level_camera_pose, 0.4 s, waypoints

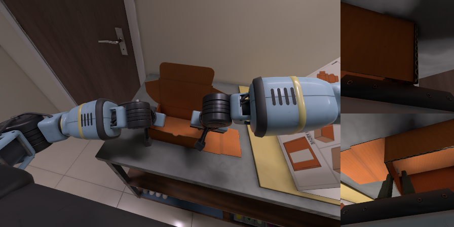R 134 416 308, 10 90 42, -97 0 25, 22. L -63 439 374, 13 79 60, -97 -1 22, 10. Base. Head 13 47. Camera 1286, 0 73 68, 100 0 0
R534604327510590542403500525022 L484610343513579560403499522010 B500500500 E500500

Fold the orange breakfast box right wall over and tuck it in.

R539593322512589544403501525010 L484611344512577563403497522008
